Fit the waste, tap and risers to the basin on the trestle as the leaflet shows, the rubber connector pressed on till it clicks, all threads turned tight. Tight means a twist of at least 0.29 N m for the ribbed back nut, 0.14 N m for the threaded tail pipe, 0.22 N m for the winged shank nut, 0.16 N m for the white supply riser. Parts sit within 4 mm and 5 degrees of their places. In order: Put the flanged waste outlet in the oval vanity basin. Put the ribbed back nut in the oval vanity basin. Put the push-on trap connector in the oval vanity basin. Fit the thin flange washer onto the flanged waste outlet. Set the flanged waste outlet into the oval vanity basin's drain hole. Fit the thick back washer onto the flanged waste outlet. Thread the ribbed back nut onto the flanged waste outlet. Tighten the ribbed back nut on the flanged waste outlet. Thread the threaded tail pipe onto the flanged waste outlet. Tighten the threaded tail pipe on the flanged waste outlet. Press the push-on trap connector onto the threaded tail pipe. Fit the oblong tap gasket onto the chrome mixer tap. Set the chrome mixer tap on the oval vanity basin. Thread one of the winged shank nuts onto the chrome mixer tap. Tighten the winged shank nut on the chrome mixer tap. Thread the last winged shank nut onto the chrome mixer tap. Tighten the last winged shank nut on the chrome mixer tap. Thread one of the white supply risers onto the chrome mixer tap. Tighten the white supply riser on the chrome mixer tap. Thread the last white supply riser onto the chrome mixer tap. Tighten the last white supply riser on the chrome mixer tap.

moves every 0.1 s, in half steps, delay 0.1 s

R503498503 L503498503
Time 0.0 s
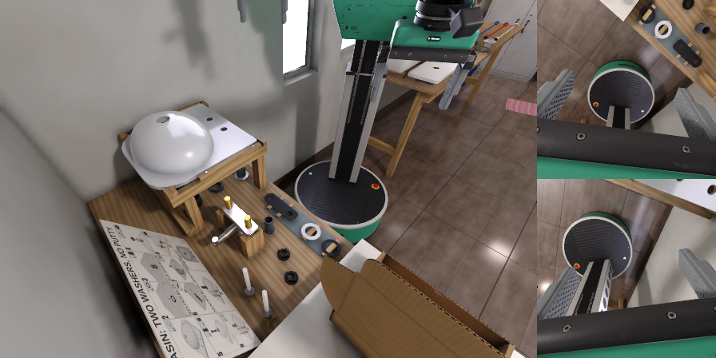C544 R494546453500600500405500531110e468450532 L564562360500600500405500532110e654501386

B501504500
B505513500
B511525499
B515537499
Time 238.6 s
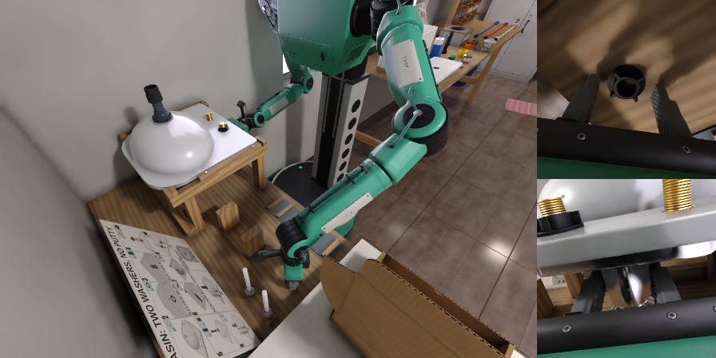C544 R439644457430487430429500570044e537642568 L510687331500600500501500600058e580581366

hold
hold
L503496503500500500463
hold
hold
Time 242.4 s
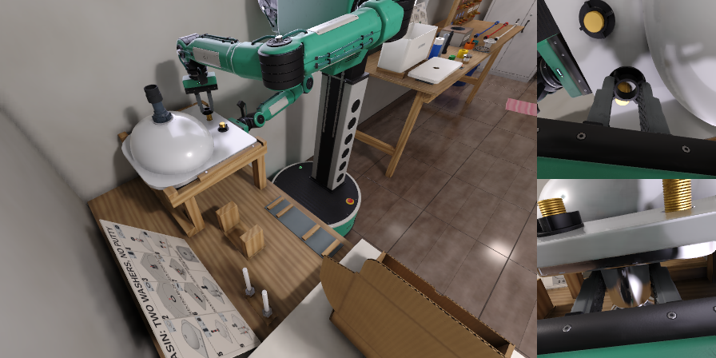C544 R439644457430486430429500570044e537642568 L437618461501600499403500477026e507556401

L503500503
hold
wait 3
L507498498
hold
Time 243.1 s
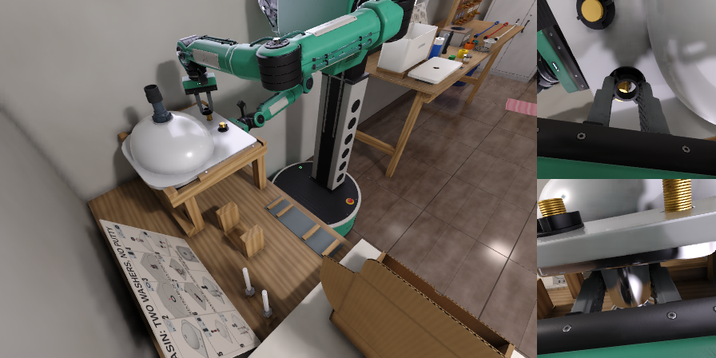C544 R439644457430486429429500570044e537642568 L436620464500600500403500474026e506558403

hold
hold
L501504514
L497510527
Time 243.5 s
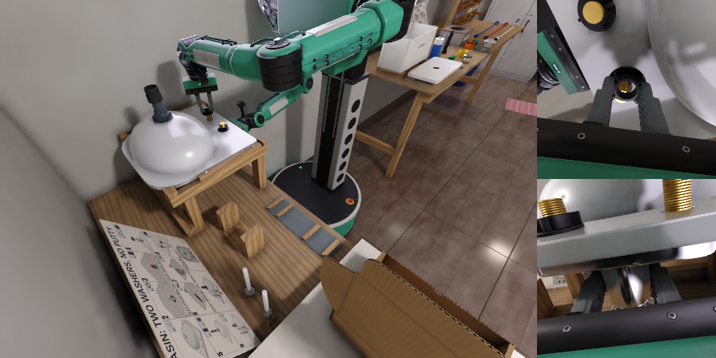C544 R439644457430486429429500570044e537642568 L436620463500600500403500474026e506558403

L496512531
L497510530
L501510520
L503510508
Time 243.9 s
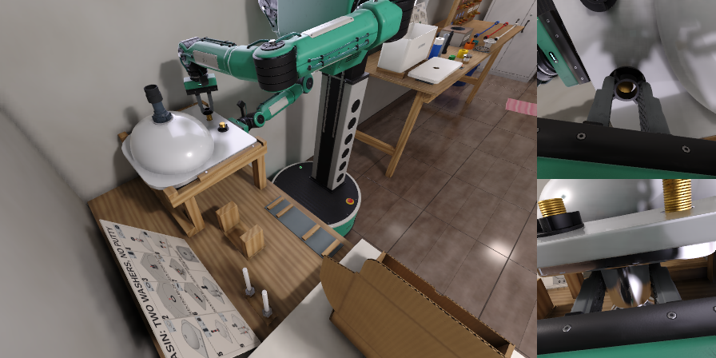C544 R439644457430486429429500570044e537642568 L435623469500600500403500474026e503560407

L501510501
L503508500
hold
L503506500
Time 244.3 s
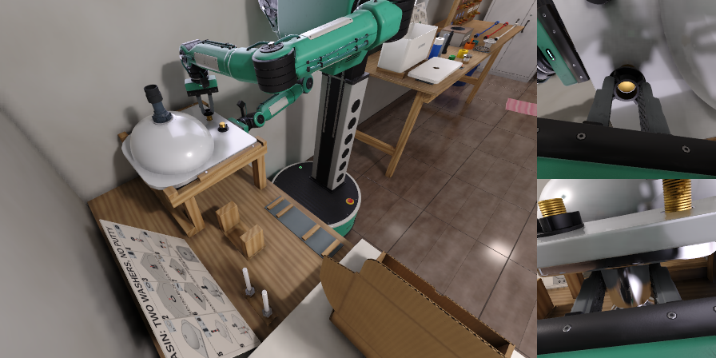C544 R439644457431486429429500570044e537642568 L434625470500600500403500474026e503561408

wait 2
L503504500500548500500e500496500
L503502500500596500500
L503502500500610500500e499494501
L503502500499612501500
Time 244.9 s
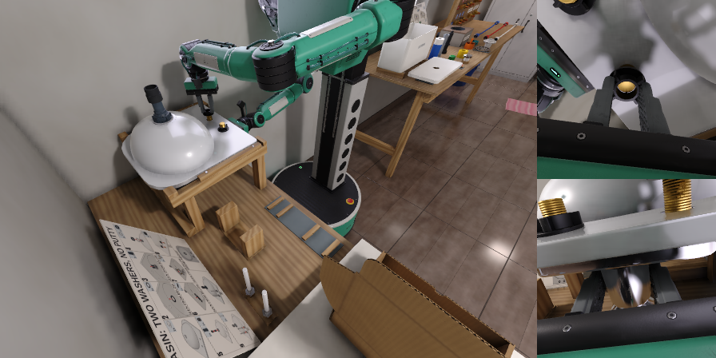C544 R439644457430486429429500570044e536642568 L434625470500600500400500499026e503560408

L503502500499612501500e497490500
L503502500500612500500
L503502500500612500500
L503502500500612500500e499494501
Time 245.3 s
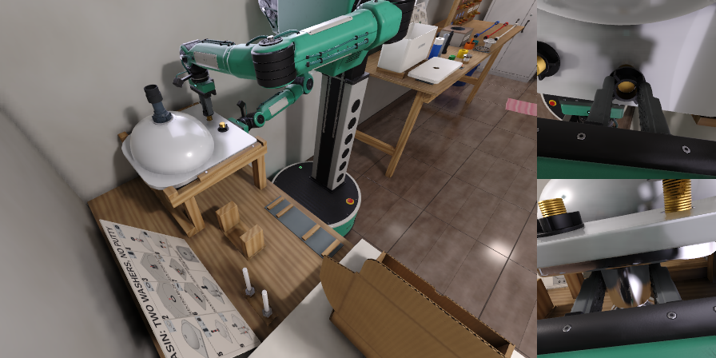C544 R439644457431486429429500570044e537643568 L435625470500600500442500581026e502558408

L503500500500612500500
L501500501500612500500
L501500501500612500500e500500503
Re501494493 L501500501500612500500
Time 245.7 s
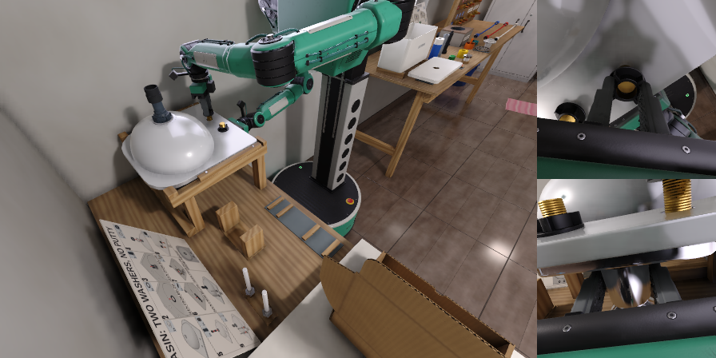C544 R439644457431486429429500570044e537643568 L435625470500600500523500597026e502558408

L501500501500612500500e499494501
L501498501500612500500
L501498501500612500500
L501498501500612500500e499496501
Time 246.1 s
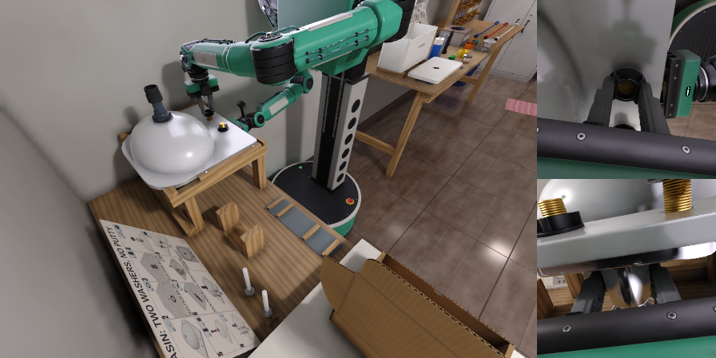C544 R439644457430486429429500570044e537642568 L435625470500600499589500546026e502556408

L501496501500610500500
L501494501500610500500e499494501
L503494503501612499500
L503492503500610500500
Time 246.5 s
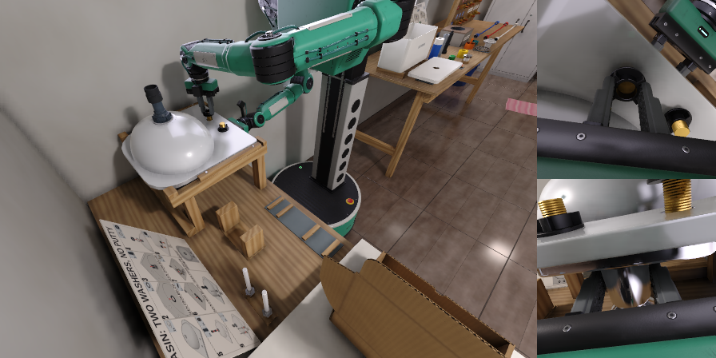C544 R439644457430486429429500570044e537642568 L434625470500600499596500473026e502555408

L503490503500610500500e499492501
L503490503500604500500e499490501
L504488501500564500500
L504488501500522500500
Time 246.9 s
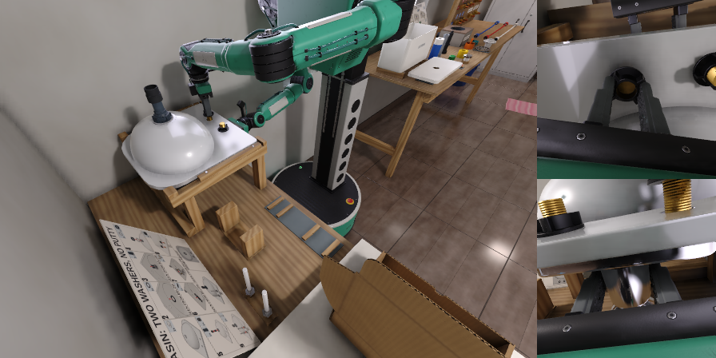C544 R439644457431486429429500570044e537642568 L434626470500600500535500406026e502555409

hold
hold
L504488501500500500524
hold
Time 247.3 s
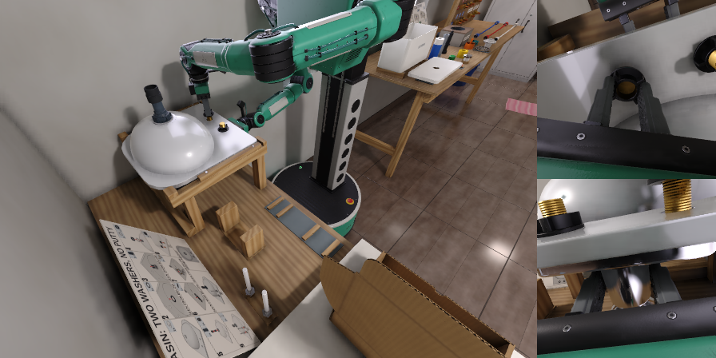C544 R439644457431486429429500570044e537642569 L434626470500600500525500403026e502555409

hold
hold
L503502500500492500500
L503504500500452500500
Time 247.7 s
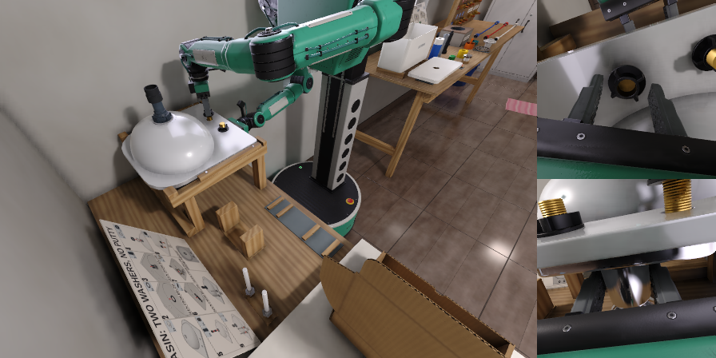C544 R439644457431486429429500570044e537642568 L434624470500600500526500403050e502554408

L503506500500410500500e499506501
L503504500500392500500
L503500500500390500500
L503498500499390501500e503506500
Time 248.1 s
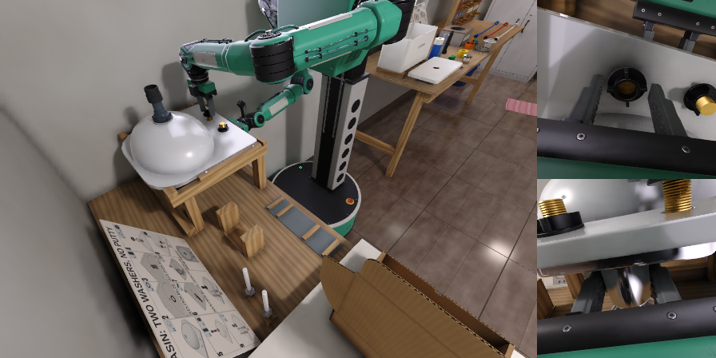C544 R439644457431486429429500570044e537643568 L434626470500600500581500441050e502555408

Re498492493 L504498501499388501500
L504498501500390500500e500500500
L504498501500390500500
L503494500500388500500
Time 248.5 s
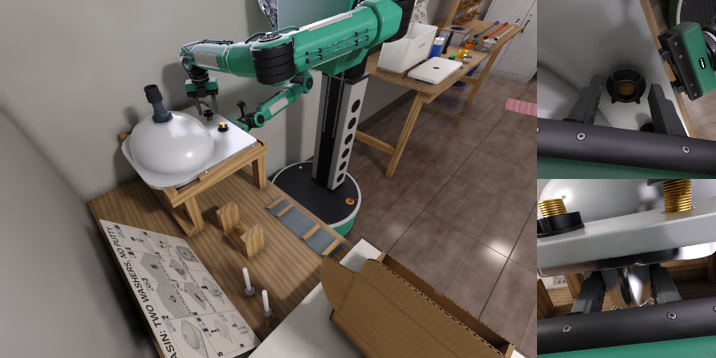C544 R439644457431486429429500570044e537642568 L435626470500600500599500511050e502556408

L504498501500390500500e499504501
L503498500500390500500
L501498501500388500500
L503498500500388500500e500504500
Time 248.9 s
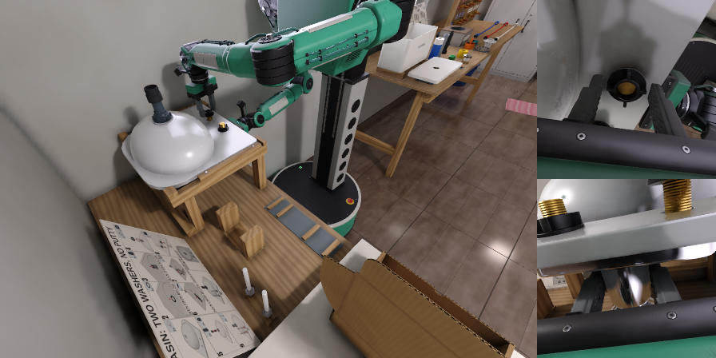C544 R439644457431486429429500570044e537643568 L434626470500600500547500588050e502557408

L504498501500390500500
L504496501500390500500
L504496501500390500500
L503498500500390500500e503506500
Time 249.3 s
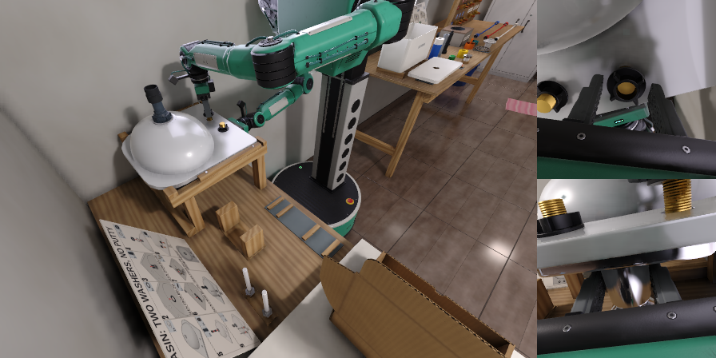C544 R439644457431486429429500570044e537643568 L434626470500600500464500593050e502559408

L503498500499390501500
L504498501499390501500e500502500
L503498503500390500500
L501496501500388500500
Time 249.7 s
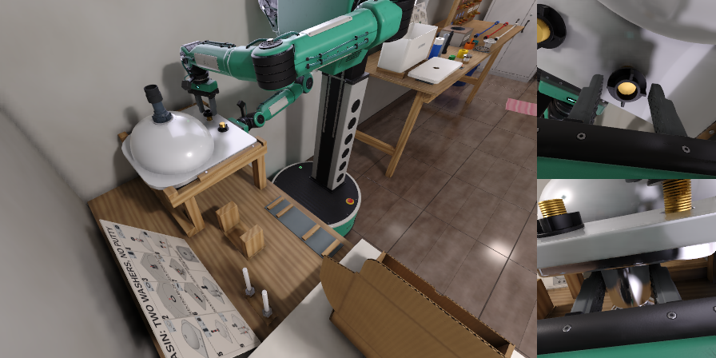C544 R439644457431486429429500570044e537642568 L435626470500600500410500544050e503560408

L503498500500396500500e500506500
L504498501500436500500
hold
hold
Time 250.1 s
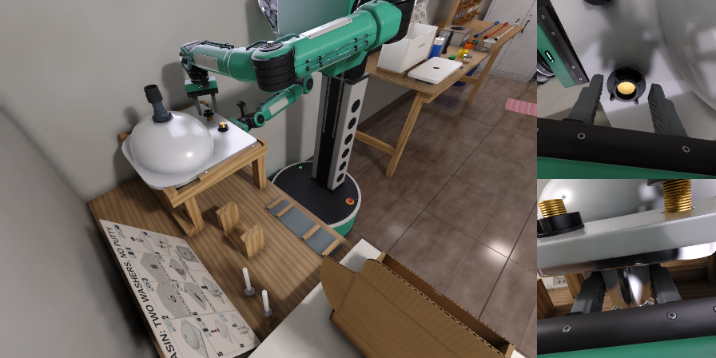C544 R439644457431486429429500570044e537643568 L434626470500600500403500475050e503561408

L503498500
L503498500499500501470
hold
hold
hold
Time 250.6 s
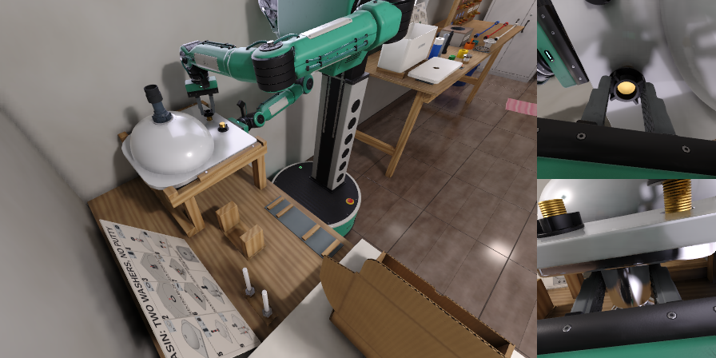C544 R439644457431486429429500570044e537643568 L434626470500600499403500474026e503561408

L503498500500508500500
L503498500500548500500
L503498500500590500500
L503498500500606500500e500494500
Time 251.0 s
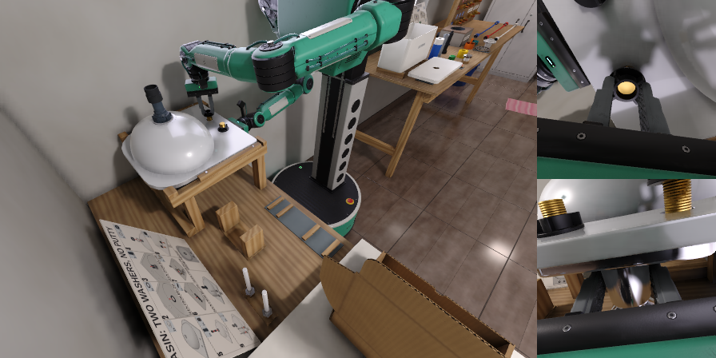C544 R439644457431486429429500570044e537643568 L434626470500600499400500491026e503561408

L503498500500610500500
L503498500501612499500e499492501
L503498500501610499500
L503498500500610500500
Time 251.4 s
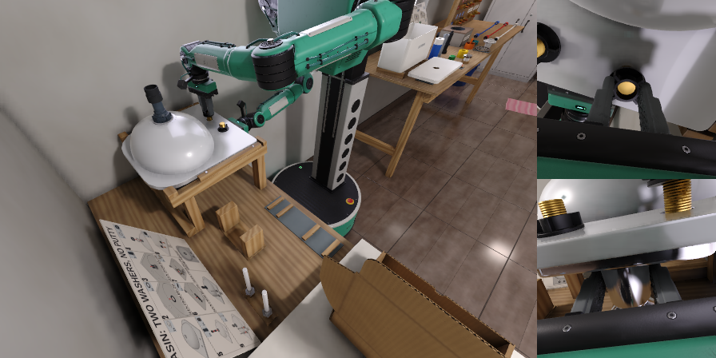C544 R439644457431486429429500570044e537642568 L435626470500600500427500568026e503559408

L503498500500612500500e499496501
L503498500500612500500
L503498500500610500500e500494500
L503498500500610500500
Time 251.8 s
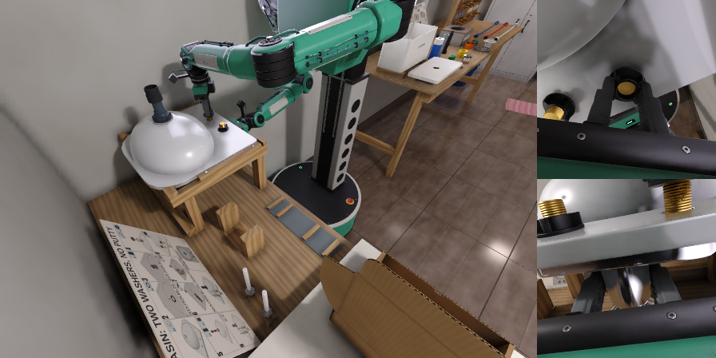C544 R439644457431486429429500570044e537642568 L435626470500600500503500600026e502558408

L503498500500610500500e500496500
L503498500501612501500
L503498500500612500500e500496500
L503498500500610500500
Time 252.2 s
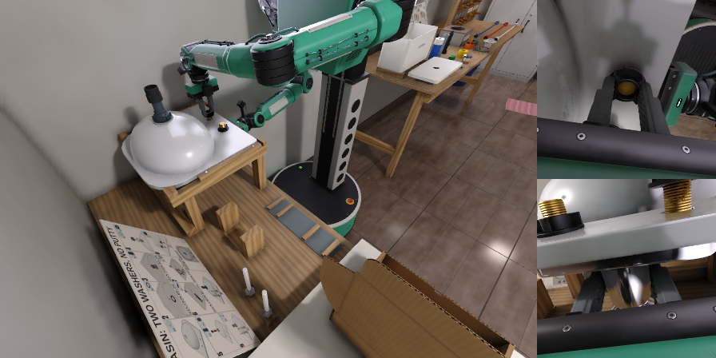C544 R439644457431486429429500570044e536642568 L434626470500600500578500563026e502557408

L503498500500610500500e500496500
L503498500500610500500
L503498500500610500500e500498500
L503498500500612500500
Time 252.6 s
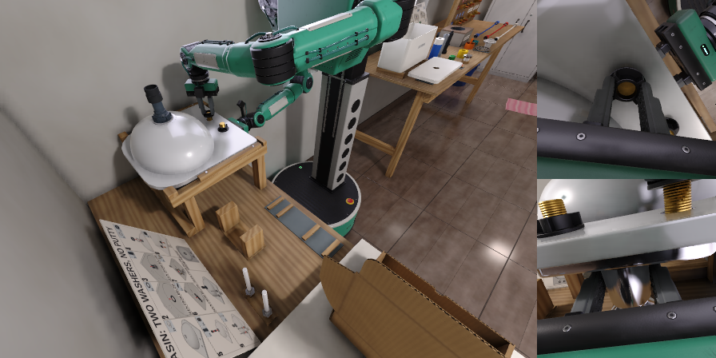C544 R439644457431486429429500570044e536642569 L434626470500600500599500483026e502557408

L503498500500612500500e500496500
L503498500500610500500
L503498500500604500500e499496501
L503498500500564500500
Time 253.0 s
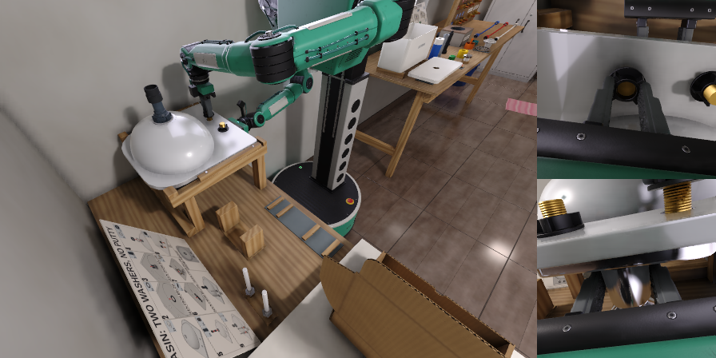C544 R439644457431486429429500570044e536642569 L434627470500600500552500414026e502556408

hold
hold
L503498500500500500500
hold
L503498500500500500524
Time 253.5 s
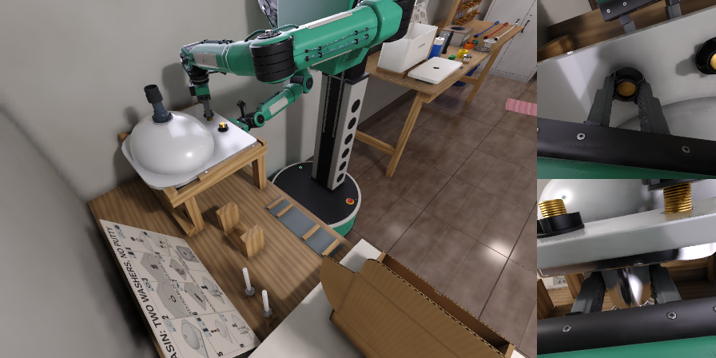C544 R439644457431486429429500570044e537642568 L434627470500600500526500403026e502555409

hold
hold
hold
L504496501500492500500
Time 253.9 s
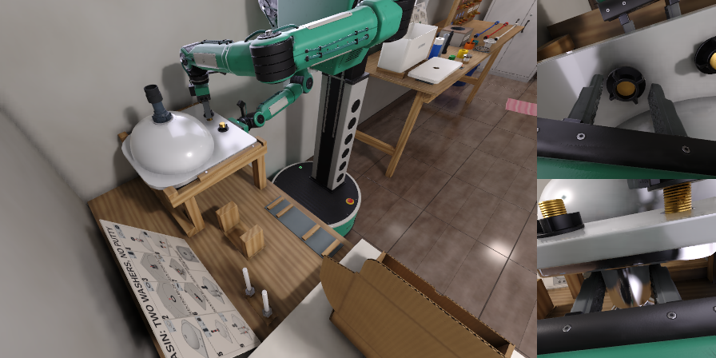C544 R439644457431486429429500570044e537642569 L434627470500600500526500403050e502555409

L504498501500452500500
L504498501500410500500e500502500
L503498500499394501500
L503496500499390501500
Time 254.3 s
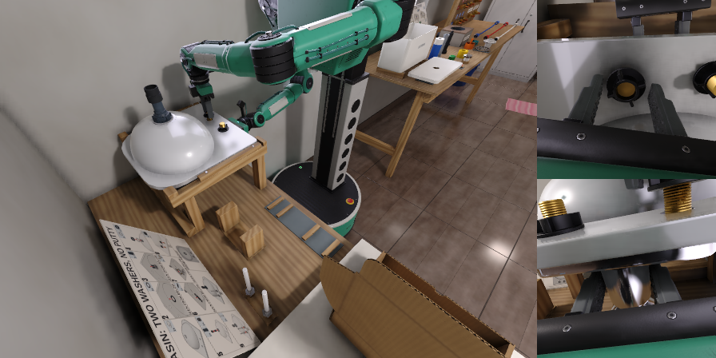C544 R439644457431486429429500570044e537642568 L435627470500600500558500419050e502556408

L504498501500388500500e499504501
L503498500500390500500
L501498501500390500500
L501498501500388500500e500506503
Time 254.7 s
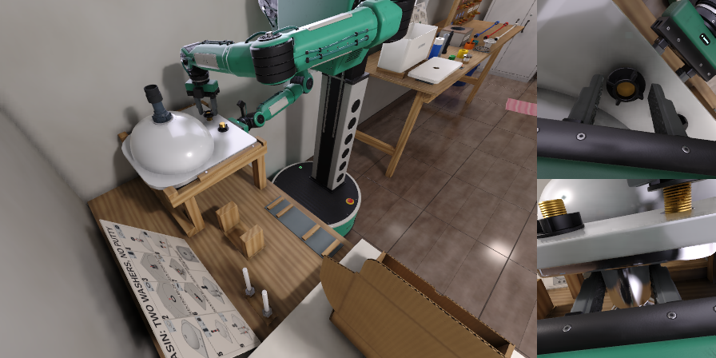C544 R439644457431486429429500570044e537643568 L435627470500600500600500490050e502556408

Re502498491 L504498501500390500500
L504498501500390500500e501504499
L504498501500388500500
L501496501500388500500e499500501
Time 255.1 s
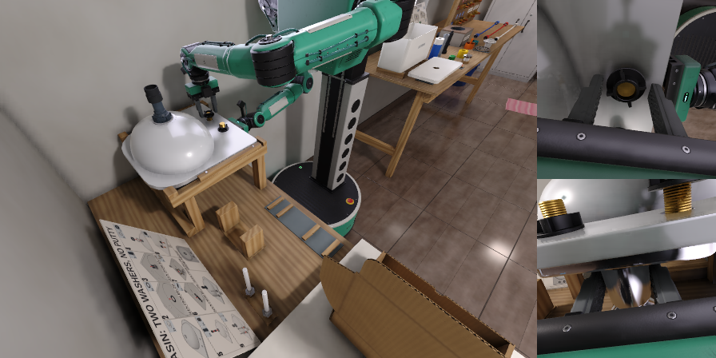C544 R439644457431486429429500570044e537642568 L435627470500600500573500569050e502558408

L503498500500390500500
L503496500500390500500
L504498501500390500500
L503498500500390500500e503508500
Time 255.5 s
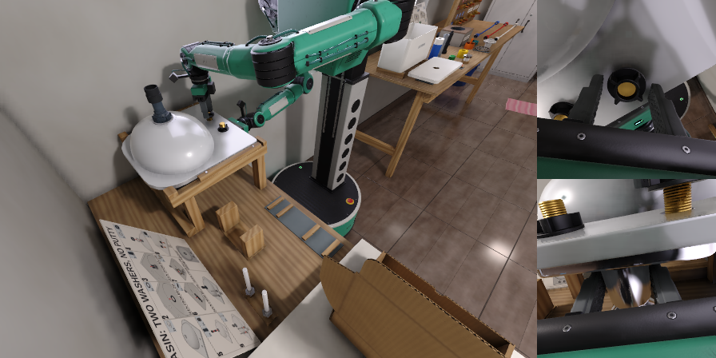C544 R439644457431486429429500570044e537643568 L434627470500600500495500600050e502558408

L503498500500388500500
L503498503500388500500e499502501
L503498503499390501500
L503496500499390501500
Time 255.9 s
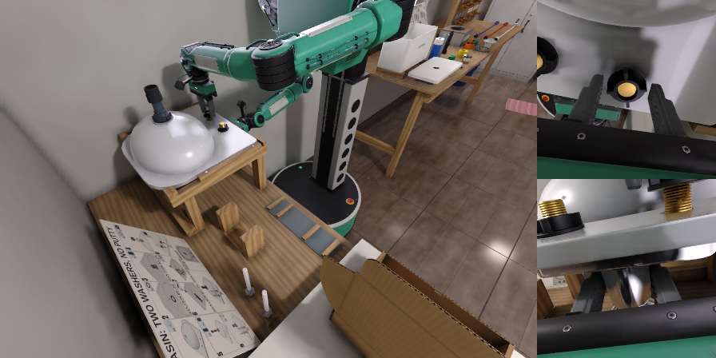C544 R439644457431486429429500570044e537642568 L434627470500600500421500562050e503560408

L503498500500390500500
L503498500500396500500e503510500
L504498501500436500500
hold
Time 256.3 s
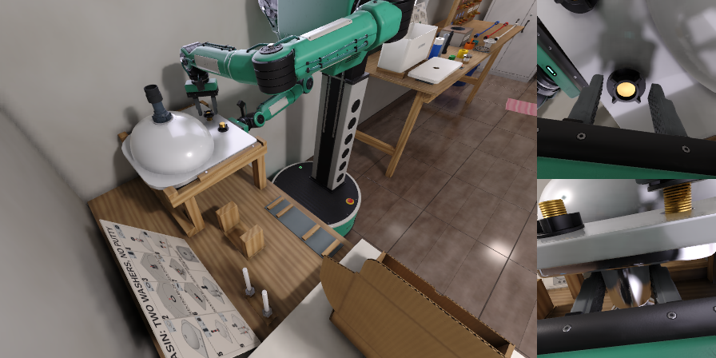C544 R439644457431486429429500570044e537642568 L434627470500600500401500483050e503562408

hold
hold
L501496501500500500470
hold
hold
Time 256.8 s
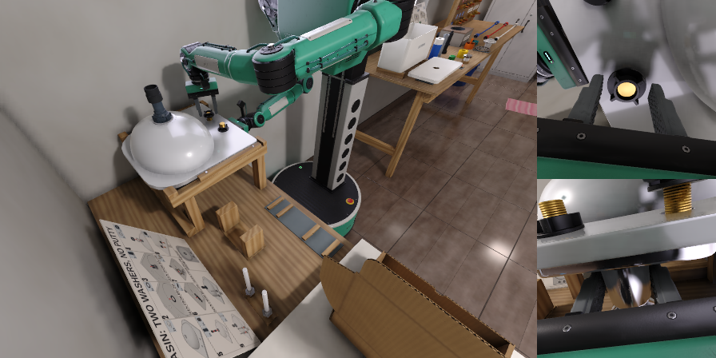C544 R439644457431486429429500570044e537642568 L435627470500600500403500475050e503562408

hold
L503498500
hold
L503498500499526501500
L503498500500570503500e499492499
